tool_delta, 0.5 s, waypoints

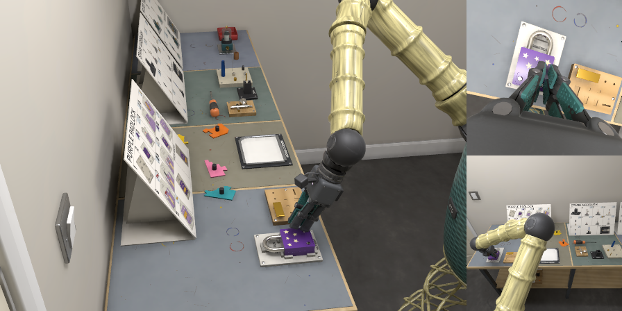R 161 861 979, -40 92 -5, -11 1 99, 8. Base. Camera 930, 0 56 83, 100 1 0

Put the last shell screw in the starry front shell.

R497500505500500500492 B500500500
